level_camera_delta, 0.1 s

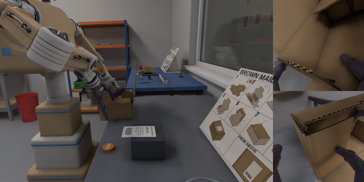R -140 282 802, 36 83 43, 14 -51 85, 104, tips 0 -79 144, 0 41 146. L -66 327 982, 53 34 -78, -80 49 -34, 93, tips 0 49 144, 0 -60 147. Base. Camera 364, -1 26 97, 100 3 0

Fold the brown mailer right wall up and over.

R497500501498506509498t500499500i500497500 L497506501502500500502t500502500i500501501
